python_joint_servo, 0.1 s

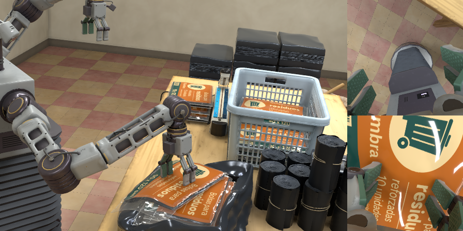R joints -46 75 75 95 73 -114 -25, 357 -734 933, 3 -13 -99, 18 -97 13, 85. L joints 138 13 -90 73 -46 111 -111, 428 -35 1224, 0 0 -100, 0 -100 0, 112. Torso joints 156. Camera -542 -1803 1713, 58 72 -38, 80 -60 8
right.servo_j([-0.810, 1.316, 1.302, 1.652, 1.279, -1.996, -0.431])
right.gripper.move(0.085)
left.servo_j([2.410, 0.218, -1.575, 1.280, -0.800, 1.939, -1.931])
left.gripper.move(0.112)
torso.move(0.156)

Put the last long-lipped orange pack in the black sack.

right.servo_j([-0.812, 1.315, 1.301, 1.653, 1.276, -1.994, -0.430])
